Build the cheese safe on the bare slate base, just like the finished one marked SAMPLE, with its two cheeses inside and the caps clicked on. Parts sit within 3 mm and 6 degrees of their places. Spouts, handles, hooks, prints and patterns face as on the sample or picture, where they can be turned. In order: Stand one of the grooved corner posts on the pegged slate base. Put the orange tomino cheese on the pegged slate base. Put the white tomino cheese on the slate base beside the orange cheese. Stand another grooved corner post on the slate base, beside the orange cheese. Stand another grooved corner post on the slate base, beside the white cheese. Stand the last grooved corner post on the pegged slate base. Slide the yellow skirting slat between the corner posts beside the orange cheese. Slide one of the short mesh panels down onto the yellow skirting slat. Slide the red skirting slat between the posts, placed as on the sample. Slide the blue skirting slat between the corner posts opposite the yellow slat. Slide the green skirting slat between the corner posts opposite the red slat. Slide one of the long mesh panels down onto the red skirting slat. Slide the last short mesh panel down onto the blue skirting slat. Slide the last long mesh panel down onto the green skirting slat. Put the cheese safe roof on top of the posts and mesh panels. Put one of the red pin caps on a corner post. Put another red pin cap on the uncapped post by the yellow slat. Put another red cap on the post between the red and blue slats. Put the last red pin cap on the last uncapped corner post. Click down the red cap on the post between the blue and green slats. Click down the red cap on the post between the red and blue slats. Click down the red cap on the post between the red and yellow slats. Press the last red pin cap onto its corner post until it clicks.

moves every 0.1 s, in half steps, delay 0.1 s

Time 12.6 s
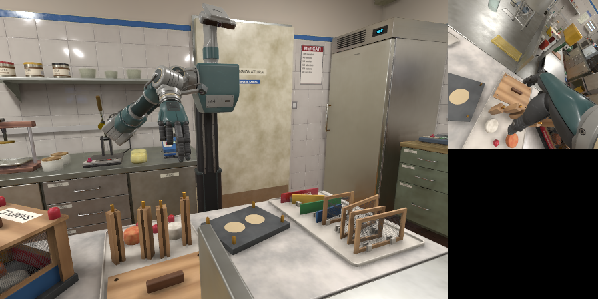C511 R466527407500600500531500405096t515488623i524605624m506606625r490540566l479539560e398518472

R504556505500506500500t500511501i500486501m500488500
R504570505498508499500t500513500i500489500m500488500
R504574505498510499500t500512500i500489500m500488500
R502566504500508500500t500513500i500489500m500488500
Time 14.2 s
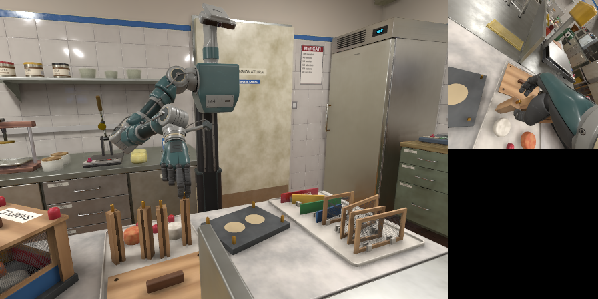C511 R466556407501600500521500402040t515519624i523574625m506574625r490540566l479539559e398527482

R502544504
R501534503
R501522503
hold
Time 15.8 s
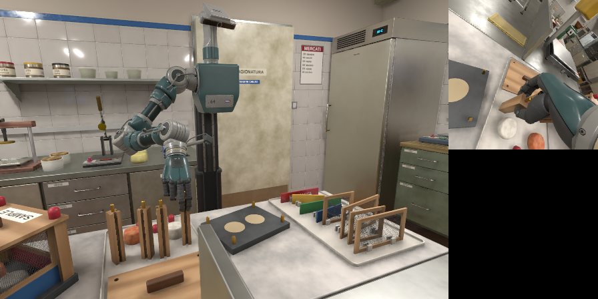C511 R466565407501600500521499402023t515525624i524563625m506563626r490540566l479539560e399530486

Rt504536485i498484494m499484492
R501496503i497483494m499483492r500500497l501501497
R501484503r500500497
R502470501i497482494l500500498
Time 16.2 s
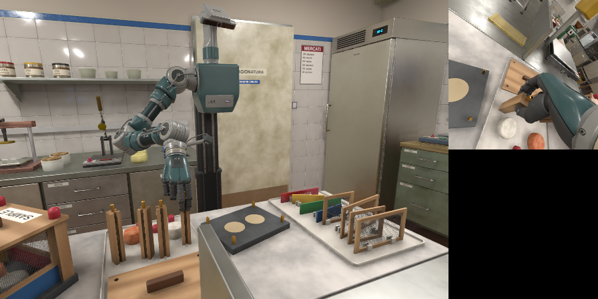C511 R466565407501600500521500402020t516528624i523563625m506563625r490540562l479540556e399530486

R502458501m499482492r500500497l500500498
R501452503
R501460503i498482493r500501497l500501498
R501472503
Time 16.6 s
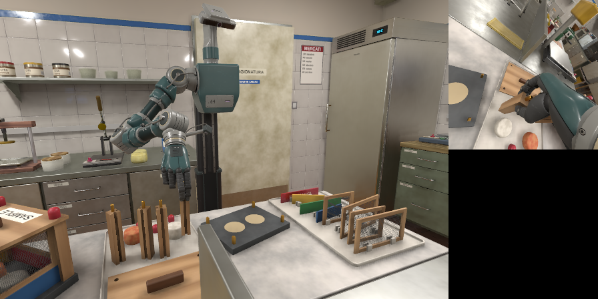C511 R466556407501600500521499402020t516529624i523563626m508563625r490540559l479540554e398528484

R503486502
Rm497482491r500501498l500501498
hold
R501498503
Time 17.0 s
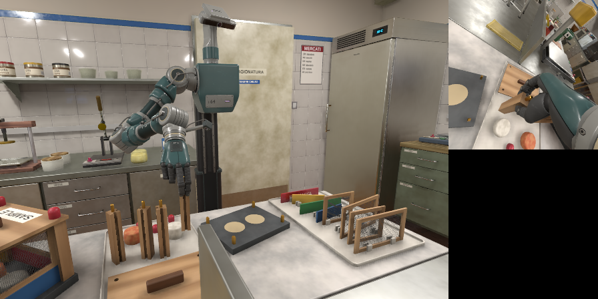C511 R466554407501600500521500402020t516528624i524563625m507563625r490541557l478541552e398527482

R502496504r499502499
R508490510
R519482519500498500500
R538480534500494500500
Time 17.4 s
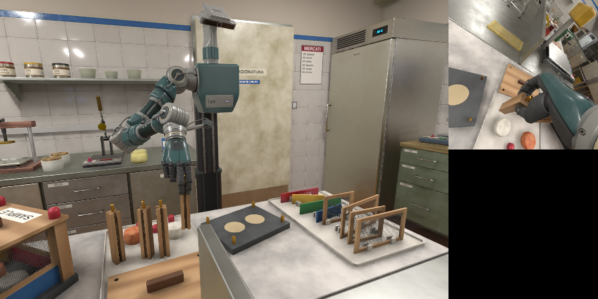C511 R467553408501600500521500402020t516528624i523563625m506563625r490543556l478542551e399528482

R555482548498492499500
R569488560500488500500
R579490571500482500500
R582492573500480500500
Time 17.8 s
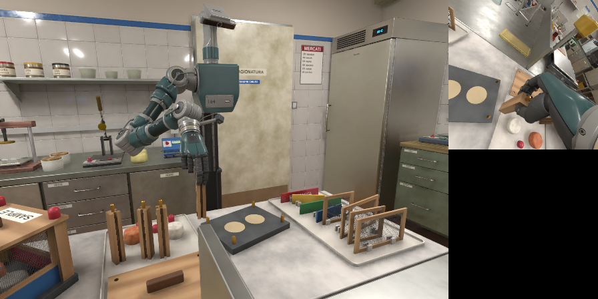C511 R479550419501600499529499404020t516528624i523563625m506563625r490543556l478542551e403530481

R582494573498482499500
R581496575498482499500
R583496576500482500500e548518494
R584498574500480500500e552518492
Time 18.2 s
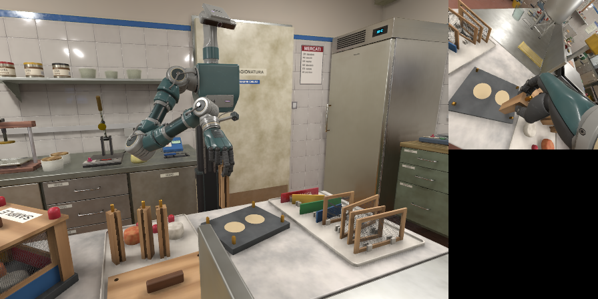C511 R497549434502600498542498409020t516528624i523563625m506563625r490543556l478542551e413535481

R582500573500480500500e556520496
R577502570500482500500e557520502
R573504565498484499500e555516505
R560510555500490500500e545514506
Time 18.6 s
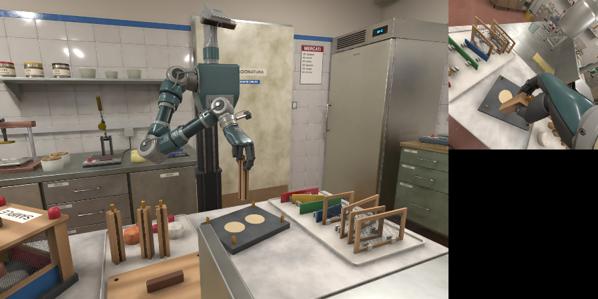C511 R514549449502600498554498416020t516528624i523563625m506563625r490543556l478542551e425539480

R543514540501494498500
R523516523
R510516511
R502510504
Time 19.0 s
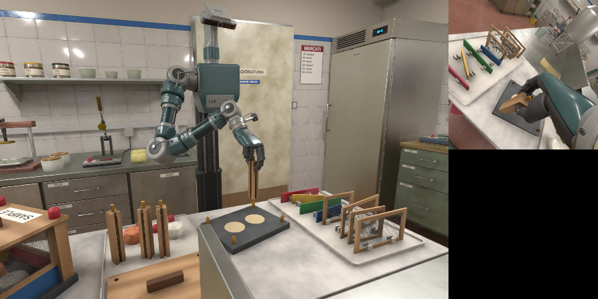C511 R522552456502600498557497418020t516528624i523563625m506563625r490543556l478542551e432542482

hold
R501500503
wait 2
R501498503499500502500
hold
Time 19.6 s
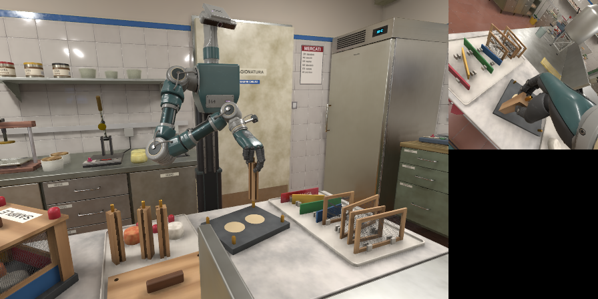C511 R522553456503600499557497418020t516528624i523563625m506563625r490543556l478542551e432542483

R503500502
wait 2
R501498503
hold
R501502503500498500500
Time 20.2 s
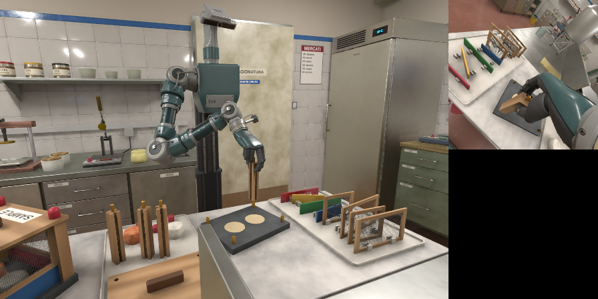C511 R522553456502600498557497418020t516528624i523563625m506563625r490543556l478542551e432542483

R501506503
R501508503501498498500
R501508503501498498500
R501508503
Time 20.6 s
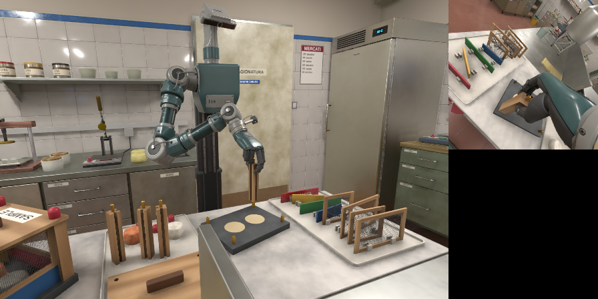C511 R522554456503600499558497419020t516528624i523563625m506563625r490543556l478542551e431542483

R501510503
R501514503
R499518502
R499520502
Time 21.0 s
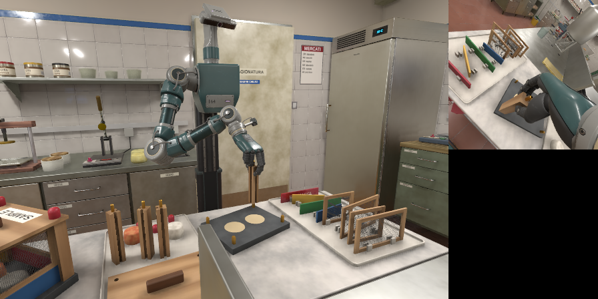C511 R522556456503600499559497419020t516529624i523563625m506563625r490543556l478542551e430543484

R499524502
R499526502
R499528502
R500530504
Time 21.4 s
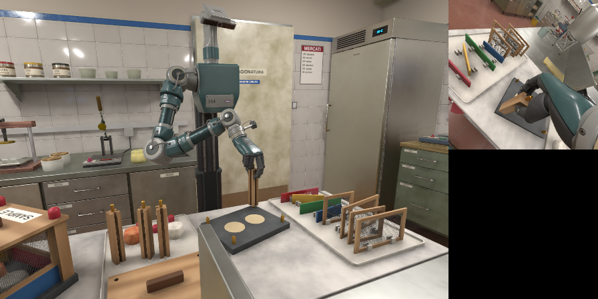C511 R521559456503600499559497419020t516529624i523563625m506563625r490543556l478542551e429543485

R500528504
R500520504
hold
hold
